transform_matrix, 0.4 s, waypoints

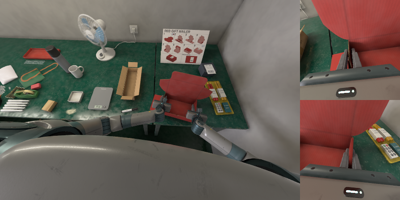R 534 -282 32, 82 -11 -55, -13 -99 2, 9. L 574 -35 44, 84 -11 -54, -13 -99 0, 16. Base. Camera 112 10 830, 47 8 -88, 16 -99 0
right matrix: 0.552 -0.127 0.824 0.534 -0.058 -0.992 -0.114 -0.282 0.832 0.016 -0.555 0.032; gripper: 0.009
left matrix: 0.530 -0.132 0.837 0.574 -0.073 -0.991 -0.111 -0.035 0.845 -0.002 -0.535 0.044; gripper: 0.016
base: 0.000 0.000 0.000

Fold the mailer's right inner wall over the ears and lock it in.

right matrix: 0.499 -0.162 0.851 0.536 -0.085 -0.987 -0.138 -0.286 0.862 -0.003 -0.507 0.013; gripper: 0.007
left matrix: 0.789 -0.157 0.595 0.538 -0.110 -0.987 -0.115 -0.030 0.605 0.026 -0.796 0.101; gripper: 0.056
